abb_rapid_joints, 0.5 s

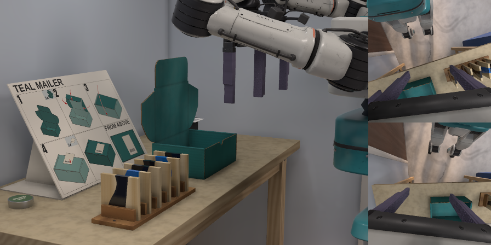R joints 113 38 -92 105 -69 97 -112, 414 -147 225, 0 0 -100, 0 100 0, 128. L joints 111 35 -83 114 114 -100 82, 353 115 237, 0 0 -100, 0 100 0, 128. Torso joints 393. Base. Camera -349 1344 423, 57 -80 -18, -81 -58 0
T_ROB_R: MoveAbsJ [113.3,37.8,-92.0,104.8,-68.9,97.1,-112.0], vmax, fine, tool0;
T_ROB_R: g_MoveTo 128.0;
T_ROB_L: MoveAbsJ [110.8,35.3,-82.5,114.2,113.8,-100.2,82.2], vmax, fine, tool0;
T_ROB_L: g_MoveTo 128.0;
Set_torso [393.1];
Set_base [0.0,0.0,0.0];

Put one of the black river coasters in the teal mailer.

T_ROB_R: MoveAbsJ [113.6,38.2,-91.8,105.6,-68.7,97.1,-111.5], vmax, fine, tool0;
T_ROB_L: MoveAbsJ [111.2,35.1,-82.3,114.8,114.2,-100.2,83.0], vmax, fine, tool0;
Set_base [49.1,2.6,5.9];
